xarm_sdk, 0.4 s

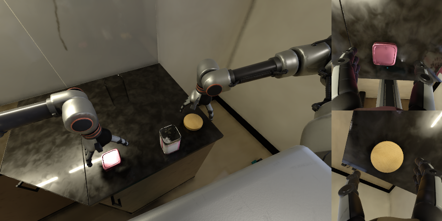R 467 -319 81, 0 0 -100, 75 66 0, 126, tips 0 -73 145, 23 72 147, 0 72 147, -23 72 147. L 418 116 72, 0 0 -100, 10 -99 0, 126, tips 0 76 145, 23 -74 147, 0 -74 147, -23 -74 147. Base. Head -20 50. Camera 122 -27 600, 60 -22 -77, -35 -94 0
right.set_servo_cartesian([466.7, -319.1, 80.6, 179.8, -0.1, 131.0])
right.set_gripper_position(850)
right.move_thumb(0.0, -73.0, 145.1)
right.move_index(23.0, 72.0, 146.7)
right.move_middle(0.0, 72.0, 146.7)
right.move_ring(-23.0, 72.0, 146.7)
left.set_servo_cartesian([418.3, 115.6, 71.9, -180.0, 0.2, 6.0])
left.set_gripper_position(850)
left.move_thumb(0.0, 75.7, 144.9)
left.move_index(23.0, -74.0, 146.6)
left.move_middle(0.0, -74.0, 146.6)
left.move_ring(-23.0, -74.0, 146.6)
base.move(0.0, 0.0, 0.0)
head.move(-20.4, 50.0)

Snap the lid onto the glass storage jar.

right.set_servo_cartesian([465.1, -317.3, 76.8, 179.8, 0.0, 131.0])
right.set_gripper_position(842)
right.move_thumb(0.0, -70.7, 145.1)
right.move_index(23.0, 69.5, 146.6)
right.move_middle(0.0, 69.6, 146.6)
right.move_ring(-23.0, 69.6, 146.6)
left.set_servo_cartesian([416.6, 116.7, 68.1, -179.9, 0.0, 5.8])
left.move_thumb(0.0, 73.2, 144.9)
left.move_index(23.0, -71.5, 146.6)
left.move_middle(0.0, -71.5, 146.6)
left.move_ring(-23.0, -71.5, 146.6)
